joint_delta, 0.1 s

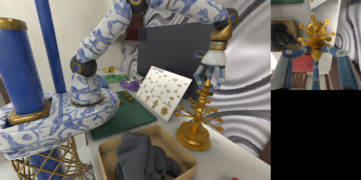R joints 43 37 16 70 -11 74 6, 515 -308 1080, 0 -1 -100, 84 -55 0, 36, tips 0 -26 146, 22 13 146, -23 13 146. Torso joints 575. Base. Camera -2 -592 1255, 45 80 -39, 88 -48 4

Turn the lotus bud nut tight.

R527506548500469503258501t500500500i500500500m500500500 B500500500
